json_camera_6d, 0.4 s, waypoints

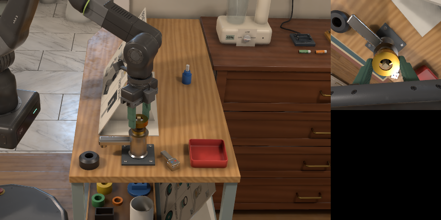R -77 28 1604, -4 84 54, 61 -41 68, 51. Base. Camera 1031, 5 -84 -54
{"arm": {"position": [-0.077, 0.028, 1.604], "rotation": [-0.790, -0.361, 0.496, 0.612, -0.408, 0.678], "gripper": 0.051}, "base": [0.000, 0.000, 0.000]}

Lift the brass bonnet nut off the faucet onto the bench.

{"arm": {"position": [-0.107, -0.016, 1.592], "rotation": [-0.701, -0.411, 0.583, 0.712, -0.354, 0.607], "gripper": 0.041}, "base": [0.000, 0.000, 0.000]}
